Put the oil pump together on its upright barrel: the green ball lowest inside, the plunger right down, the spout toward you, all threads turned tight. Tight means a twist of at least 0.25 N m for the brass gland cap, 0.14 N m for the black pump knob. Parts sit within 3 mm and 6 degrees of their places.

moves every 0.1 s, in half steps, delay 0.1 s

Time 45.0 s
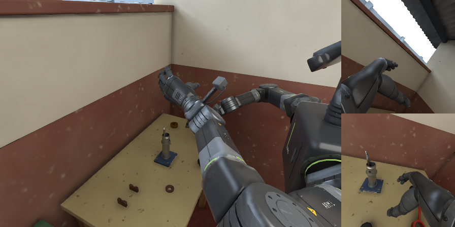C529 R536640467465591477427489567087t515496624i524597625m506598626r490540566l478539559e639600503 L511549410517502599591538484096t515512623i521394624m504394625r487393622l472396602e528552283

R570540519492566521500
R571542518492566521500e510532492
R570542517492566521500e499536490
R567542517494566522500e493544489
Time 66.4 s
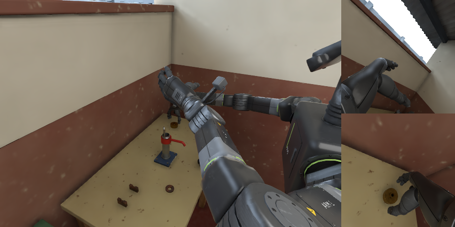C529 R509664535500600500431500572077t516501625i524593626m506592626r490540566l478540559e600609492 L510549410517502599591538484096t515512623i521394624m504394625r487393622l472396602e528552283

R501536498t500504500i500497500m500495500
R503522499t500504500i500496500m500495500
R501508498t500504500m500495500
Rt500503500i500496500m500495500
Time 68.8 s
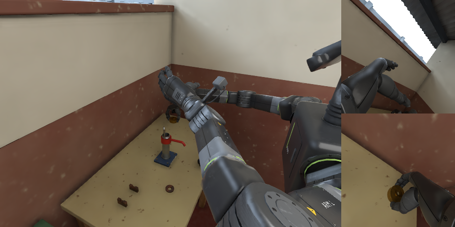C529 R506653517500600501412500547044t515516624i524575625m506575625r490541558l479541553e606606496 L511549410517502599591538484096t515512623i521394624m504394625r487393622l472396602e528552283

R484414392500446500500r500501499l500501498e492474502
R484412392500444500500
R484414392498444499500
R484414392498446499500t503526494r499501499
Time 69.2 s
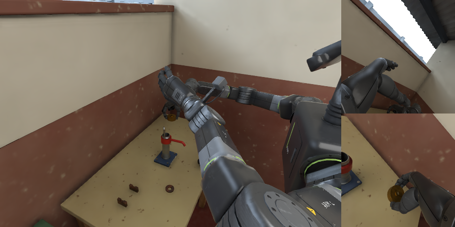C529 R503636496500600501401500511044t515516624i524575625m506575625r490542556l478542551e605601496 L510549410517502599591538484096t515512623i521394624m504394625r487393622l472396602e528552283

R484414392499446502500
R484424392499446502500
R486440393500448500500
R485464395500452500500e451484473
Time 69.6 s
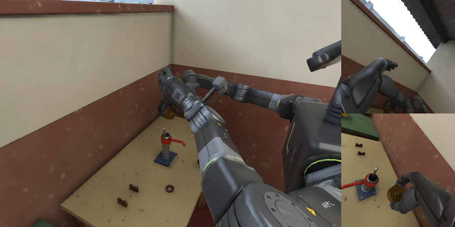C529 R500621475499600501403499474044t515516624i524575625m506575625r490542556l478542551e598596493 L510549410517502599591538484096t515512623i521394624m504394625r487393622l472396602e528552283

R486484400500456500500
R490498417498464499500
R494502438498476499500
R497502463500486500500
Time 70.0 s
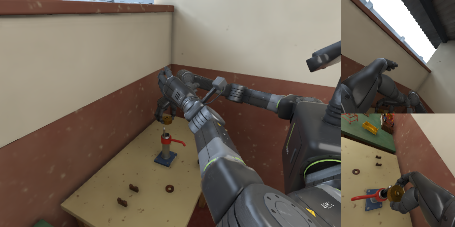C529 R497618456500600501414500448044t516516624i524575625m506575625r490542556l478542551e589594488 L510549410517502599591538484096t515512623i521394624m504394625r487393622l472396602e528552283

R499500486
R502498497499498502500
hold
hold
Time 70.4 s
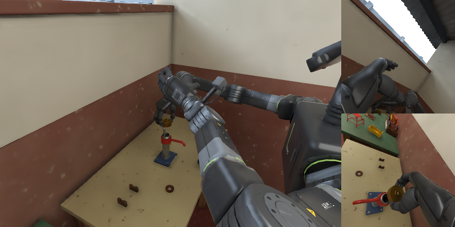C529 R497619453499600501417500445044t516516624i524575625m506575625r490542556l478542551e587595486 L510549410517502599591538484096t515512623i521394624m504394625r487393622l472396602e528552283

hold
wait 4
R503498502
hold
hold
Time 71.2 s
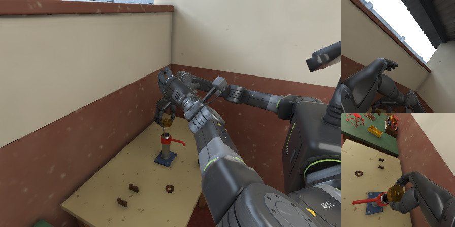C529 R497619453499600500417499445044t516516624i524575625m506575625r490542556l478542551e587595486 L510549410517502599591538484096t515512623i521394624m504394625r487393622l472396602e528552283

hold
R497500493
R492504490501500498500
R489508487
R488510488
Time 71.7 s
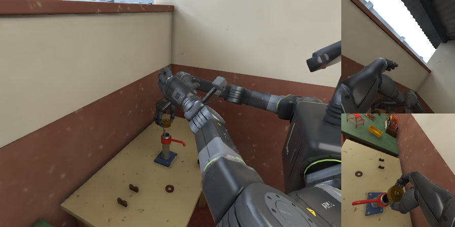C529 R496620452499600500417500445044t516516624i524575625m506575625r490542556l478542551e586595486 L510549410517502599591538484096t515512623i521394624m504394625r487393622l472396602e528552283

R494514491
R499518497
R503518499
R504516500
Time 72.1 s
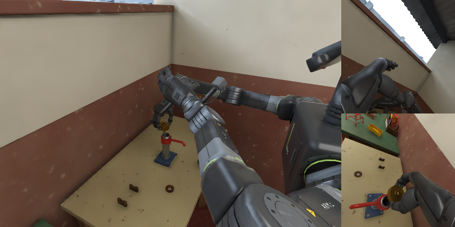C529 R494623451500600501417500445044t516516624i524575625m506575625r490542556l478542551e585597484 L510549410517502599591538484096t515512623i521394624m504394625r487393622l472396602e528552283

R502512501
R502510501
hold
hold
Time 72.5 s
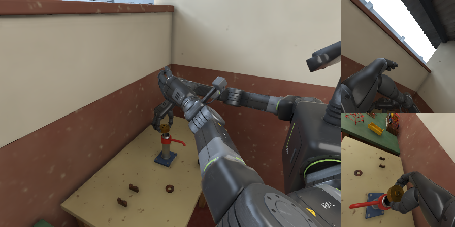C529 R494626451500600501417500445044t516516624i524575625m506575625r490542556l478542551e585599484 L510549410517502599591538484096t515512623i521394624m504394625r487393622l472396602e528552283

hold
hold
R503496499
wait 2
R503502499
R503506499
R502510501
